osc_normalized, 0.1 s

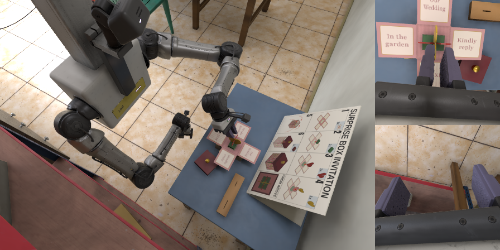R 279 90 600, -4 0 -100, 90 44 -3, 94. L 542 91 913, 57 -6 -82, -11 -99 0, 13. Base. Camera 591 -288 1687, -26 37 -89, 85 52 -4

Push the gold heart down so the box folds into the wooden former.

[0.000, 0.000, 0.000, 0.000, 0.000, 0.000, -1.00, 0.014, -0.001, 0.000, 0.020, 0.071, -0.085, 0.73, 0.000, 0.000, 0.000]
